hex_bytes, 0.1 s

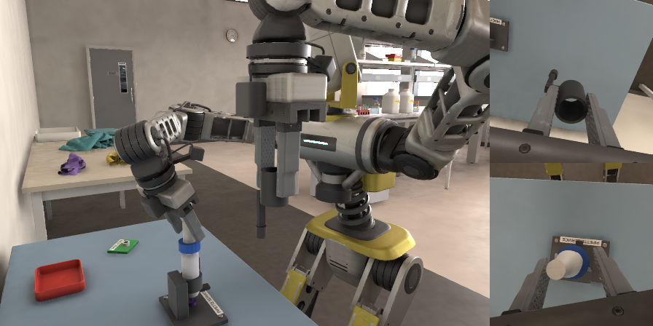R -111 268 644, 32 88 34, 73 0 -68, 52. L 36 104 396, 0 100 0, 49 0 -87, 32. Base. Camera 1208, 0 20 98, 100 0 0

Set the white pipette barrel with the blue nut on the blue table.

8048037F97A76C28F2860800800800800800800D49800800800
